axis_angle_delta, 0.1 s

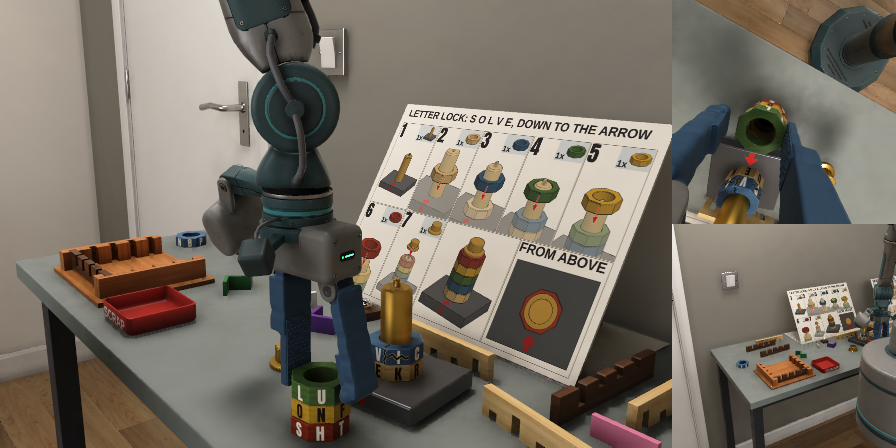R 500 -74 49, 0 0 -100, -59 80 0, 64. Base. Camera 421 -676 340, 18 95 -24, 98 -19 0

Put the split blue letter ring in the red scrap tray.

position: -0.1 0.2 0.2
base: 0.0 0.0 0.0
